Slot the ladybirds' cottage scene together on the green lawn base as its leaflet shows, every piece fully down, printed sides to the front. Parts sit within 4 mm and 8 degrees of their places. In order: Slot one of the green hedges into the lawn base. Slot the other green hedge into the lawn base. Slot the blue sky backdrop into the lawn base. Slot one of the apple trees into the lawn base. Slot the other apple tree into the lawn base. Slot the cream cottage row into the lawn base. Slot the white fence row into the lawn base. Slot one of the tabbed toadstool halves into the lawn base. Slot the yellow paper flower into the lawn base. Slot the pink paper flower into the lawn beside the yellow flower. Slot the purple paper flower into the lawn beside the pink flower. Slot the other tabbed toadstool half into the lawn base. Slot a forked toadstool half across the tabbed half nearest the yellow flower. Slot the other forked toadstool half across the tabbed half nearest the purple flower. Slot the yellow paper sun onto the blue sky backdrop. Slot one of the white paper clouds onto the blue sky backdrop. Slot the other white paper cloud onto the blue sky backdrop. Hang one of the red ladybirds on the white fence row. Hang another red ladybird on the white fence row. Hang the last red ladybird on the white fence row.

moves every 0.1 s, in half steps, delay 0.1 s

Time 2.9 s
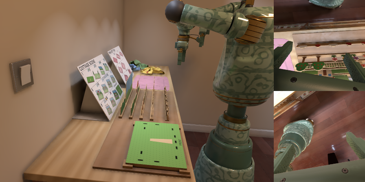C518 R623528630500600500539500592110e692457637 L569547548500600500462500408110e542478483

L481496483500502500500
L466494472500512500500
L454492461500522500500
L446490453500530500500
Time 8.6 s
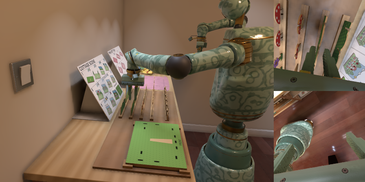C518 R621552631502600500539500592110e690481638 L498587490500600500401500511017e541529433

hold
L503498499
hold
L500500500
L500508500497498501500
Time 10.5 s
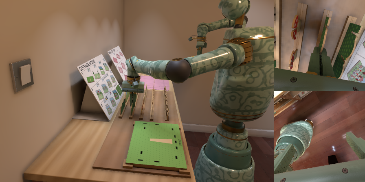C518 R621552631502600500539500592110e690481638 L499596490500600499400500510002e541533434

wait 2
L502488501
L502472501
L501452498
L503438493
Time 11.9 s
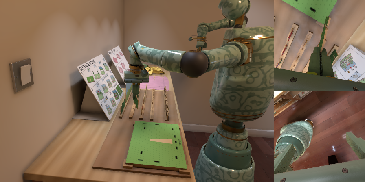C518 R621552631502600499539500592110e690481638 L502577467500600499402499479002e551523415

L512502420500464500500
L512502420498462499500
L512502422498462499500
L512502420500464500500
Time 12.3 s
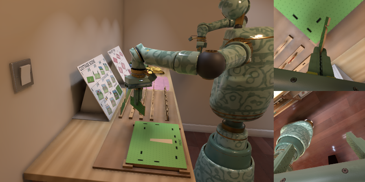C518 R621552631502600499539500592110e690481638 L505578450500600499412499452002e561521406

L512500420500464500500
L512500420500462500500
L512502422500464500500
L512502420500464500500
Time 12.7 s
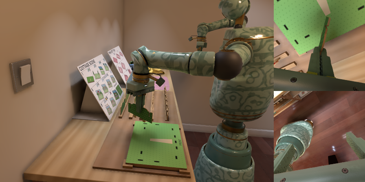C518 R621552631502600499539500592110e690481638 L508578432500600499430499429002e571520399

L514502421500462500500
L513502423500462500500
L512502420498464499500
L512502422497464501500
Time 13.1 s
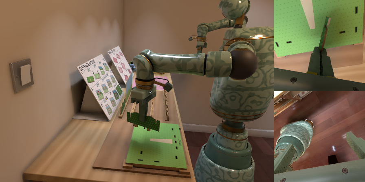C518 R621552631502600499539500592110e690481638 L510579415500600499453500412002e579518395

L512504422499464502500
L512508420500464500500
L513512425500470500500
L511518435497478501500
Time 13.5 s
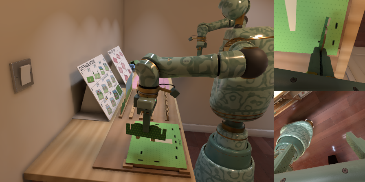C518 R621552631502600499539500592110e690481638 L513580397501600499479499402002e584516393

L508520456497488501500
L504518476
L502510490
hold
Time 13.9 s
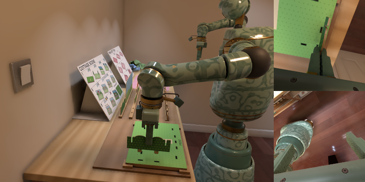C518 R621552631502600500539500592110e690481638 L515584387500600499490499401002e585516392

hold
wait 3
L499500502
hold
hold
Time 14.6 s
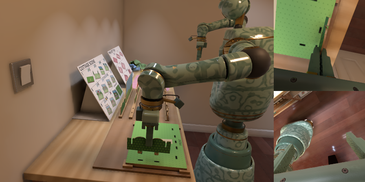C518 R621552631502600500539500592110e690481638 L515585387500600498490498401002e585516392

hold
L506510502
L509524504501500498500
L506530502
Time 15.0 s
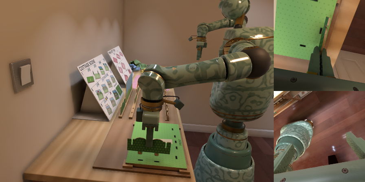C518 R621552631502600500539500592110e690481638 L515587387501600498490498401002e585516392

L500528500
L501518498
L503508499
L502502501
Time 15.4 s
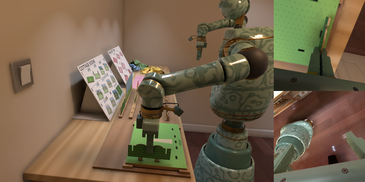C518 R621552631502600500539500592110e690481638 L516592387501600499490499401002e584517393

L501502503
L500502504
L500502504
hold
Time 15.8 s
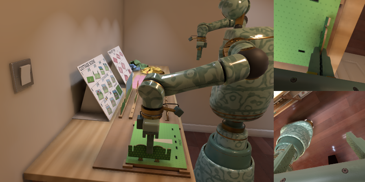C518 R621552631502600500539500592110e690481638 L516592388501600498490499401002e584517393

L501502498
hold
hold
hold
L500504500
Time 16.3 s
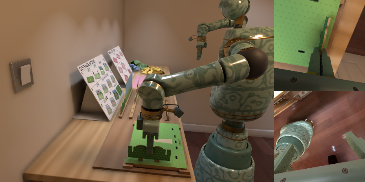C518 R621552631502600500539500592110e690481638 L516593388501600499490499401002e584517393

L500510500
L500512500
L501508498
hold
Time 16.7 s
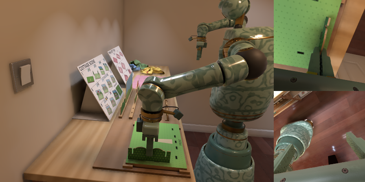C518 R621552631502600500539500592110e690481638 L516595388501600499490499401002e583517393

L502500501
hold
hold
L500500500500500500515
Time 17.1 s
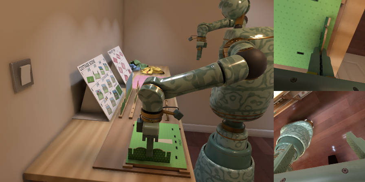C518 R621552631502600500539500592110e690481638 L516595388501600499490499401002e583517393

hold
hold
hold
hold
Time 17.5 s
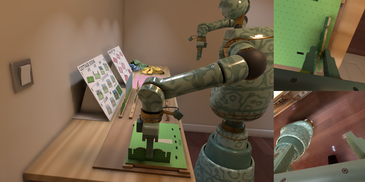C518 R621552631502600500539500592110e690481638 L516595388501600499490499401017e583517393

hold
L500488500
L502472501e511502496
L500454504e514502493
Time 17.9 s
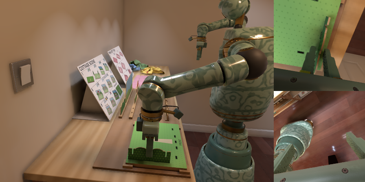C518 R621552631502600500539500592110e690481638 L516593388501600499490499401017e583517393

L497442512
L490446533500506500500
L485458555500514500500
L479470569501526498500
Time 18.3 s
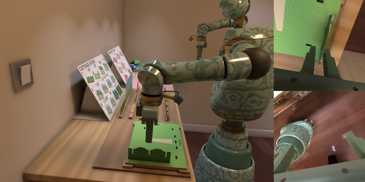C518 R622552631502600500539500592110e690481638 L514582393501600498486499401017e585517392

L478484576501534498500
L479494580500536500500
L479500580502536501500
L477502579503538499500
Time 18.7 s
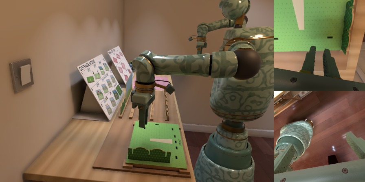C518 R621552631502600500539500592110e690481638 L509579410500600498462499408017e580518394

L478504577500538500500
L480506578500536500500
L480504578500536500500
L478504577500536500500
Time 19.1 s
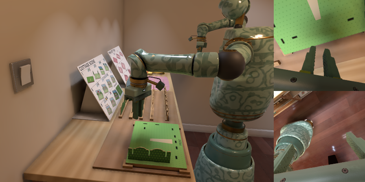C518 R621552631502600500539500592110e690481638 L504580427501600498437499422017e571520399

L478506577502536501500
L478506577502536501500
L480504578500536500500
L480502578500536500500e454504541
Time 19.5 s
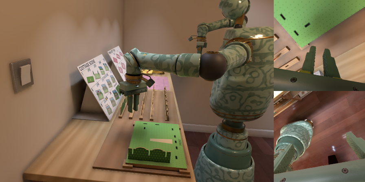C518 R621552631502600500539500592110e690481638 L499581444500600499418500443017e561522406

L478504577502536501500
L478504577502536501500
L480504578500536500500
L480504578499538502500
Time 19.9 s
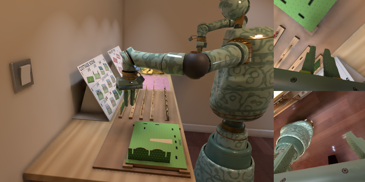C518 R621552631502600500539500592110e690481638 L494583462501600499405500468017e551524416

L478506577499538502500
L478508577500536500500
L480508578502534501500
L482512573502530501500
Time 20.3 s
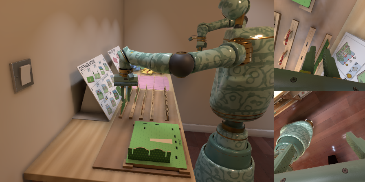C518 R621552631502600500539500592110e690481638 L489584479501600499400501496017e542526429

L484516563499522502500
L488516543499512502500
L492516523
hold
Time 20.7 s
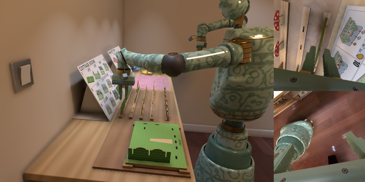C518 R621553631502600500539500592110e690481638 L486588491500600498401501510017e537529441

L499502502
hold
hold
hold
hold
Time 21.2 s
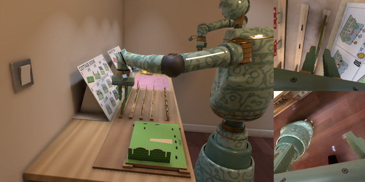C518 R621552631502600499539500592110e690481638 L486589492500600499401500510017e537530442

L503498499
L503498497
L501498498
hold
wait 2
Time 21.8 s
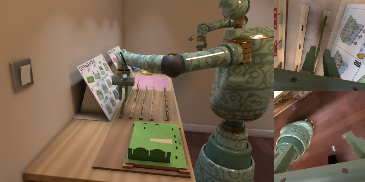C518 R621552631502600499539500592110e690481638 L486588491500600499401500510017e537530442

L500506500
L500516500
L501526498
L501530498
L500526500
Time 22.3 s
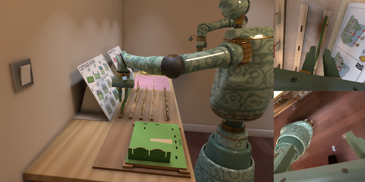C518 R621552631502600499539500592110e690481638 L486592491500600499400500510017e537532442

L500518500
L500508500
hold
hold
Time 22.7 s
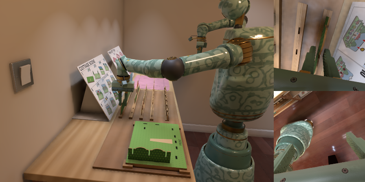C518 R621552631502600499539500592110e690481638 L486596491500600499401500510017e537534443

L501498498500500500483
hold
hold
hold
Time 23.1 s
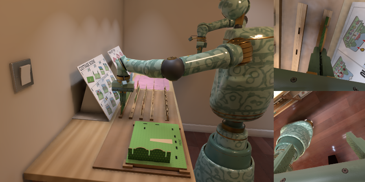C518 R621552631502600500539500592110e690481638 L486596491500600499401500510002e537534443

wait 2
L502488501
L502472501
L503452499
L504440495
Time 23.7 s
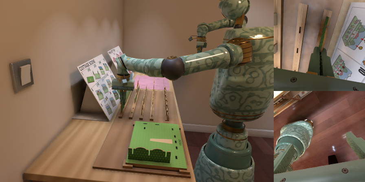C518 R621552631502600499539500592110e690481638 L486593491500600499401500510002e537532443

L512442488501492498500
L520454478501484498500
L524468473500474500500
L528480471500468500500
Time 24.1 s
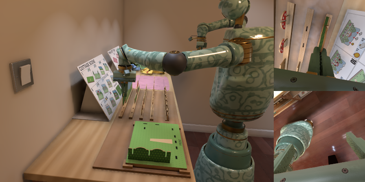C518 R621553631502600499539500592110e690481638 L488582489500600499400500504002e538527438

L528488471501464498500
L526490470501464498500
L526494470499464497500
L528496471499464497500
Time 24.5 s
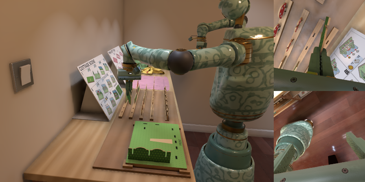C518 R621552631502600499539500592110e690481638 L494578482500600499403499478002e542524429

L528498471500464500500
L526498470500464500500
L526500470501464498500
L528500471501464498500
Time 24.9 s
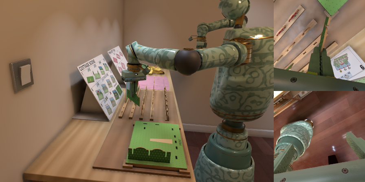C518 R621552631502600499539500592110e690481638 L500578476500600499413499451002e546522422

L528500471498464499500
L526502470498464499500
L525502472500466500500
L525502472500466500500
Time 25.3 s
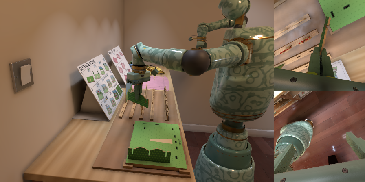C518 R621552631502600499539500592110e690481638 L506578469500600499430499429002e552521415

L526502470501464498500
L528502471501464498500
L528504471500464500500
L526506470500464500500
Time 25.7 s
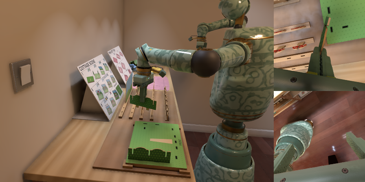C518 R621552631502600499539500592110e690481638 L512579463500600499452500412002e558520409

L526508470498466499500
L526510470498466499500
L528516471501468498500
L525522472501474498500
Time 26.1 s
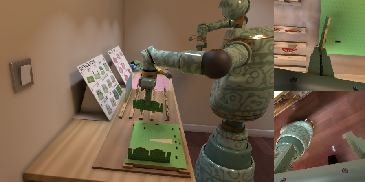C518 R621552631502600499539500592110e690481638 L517580456500600499477499403002e564520403

L518522479500486500500
L508520491
L503512497
hold
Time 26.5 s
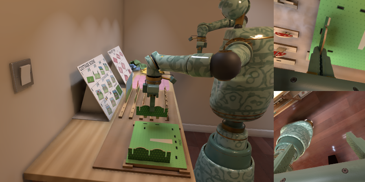C518 R621552631502600500539500592110e690481638 L521585452501600499490499401002e569520400

L503500499
hold
L500502500
L500508500
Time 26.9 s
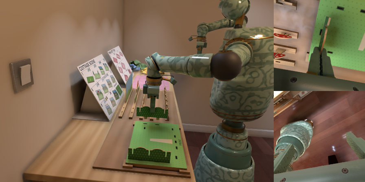C518 R621552631502600500539500592110e690481638 L522586452501600499490499401002e569520400

L501518498499500502500
L501524498
L502524501
L500516500
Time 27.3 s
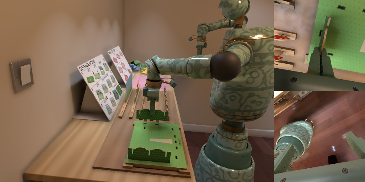C518 R621552631502600500539500592110e690481638 L522590452500600499490499401002e569521400

L500508500
hold
L501502503
L500502504
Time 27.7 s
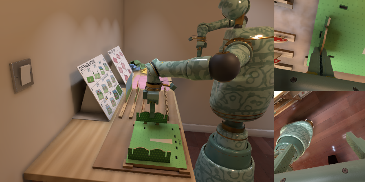C518 R621552631502600500539500592110e690481638 L522592452500600499490499401002e569522400

L500502504
L501504503
L501504498
hold
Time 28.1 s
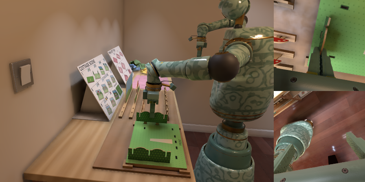C518 R621552631502600500539500592110e690481638 L522593452500600499490499401002e568522401

hold
L500506500
L500512500
L501510498
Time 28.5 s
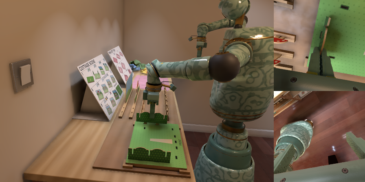C518 R621552631502600499539500592110e690481638 L522593452500600499490499401002e568522401

L501506498
L501504498
hold
hold
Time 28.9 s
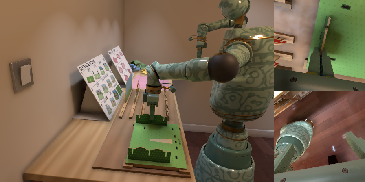C518 R621552631502600500539500592110e690481638 L522595452500600499490499401002e568522401

L501502498500500500515
hold
hold
L500498500
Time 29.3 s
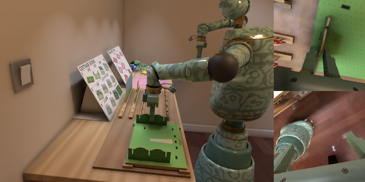C518 R621552631502600500539500592110e690481638 L522595452501600499490499401017e568522401

hold
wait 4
L501500503
hold
hold
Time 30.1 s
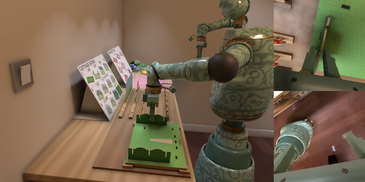C518 R621552631502600500539500592110e690481638 L522595452500600499490499401017e568522401

hold
L500486500
L500472500
L500454504
